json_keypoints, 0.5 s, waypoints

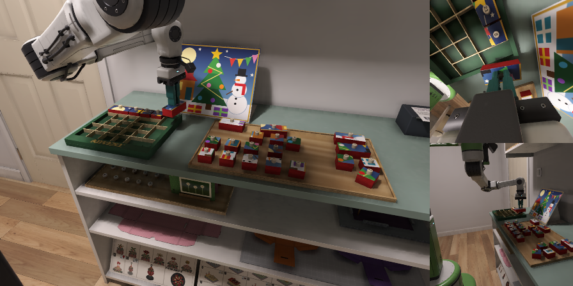R 708 136 105, 0 0 -100, 98 -21 0, 12. Base. Camera -86 -238 467, 82 23 -52, 27 -96 0
{"arm": {"points": [708.9, 135.6, 225.5, 692.9, 138.9, 105.6, 723.8, 132.3, 105.4]}, "base": [0.0, 0.0, 0.000]}

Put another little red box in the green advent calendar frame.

{"arm": {"points": [706.1, 166.1, 217.7, 696.0, 166.8, 97.7, 716.0, 166.8, 97.7]}, "base": [0.2, 0.0, 0.000]}
